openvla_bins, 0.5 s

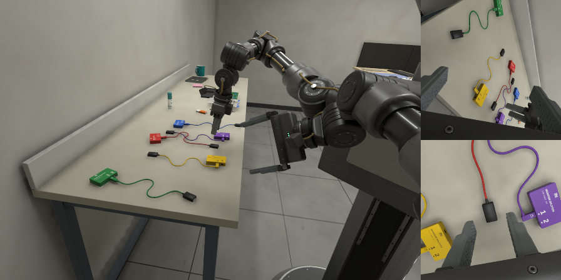R 21 -44 934, -19 86 47, 26 -42 87, 42. L 101 18 589, -79 24 56, -17 -97 17, 110. Camera 454, 5 -90 -44

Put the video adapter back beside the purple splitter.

127 156 138 128 120 124 73 128 128 128 128 128 128 255
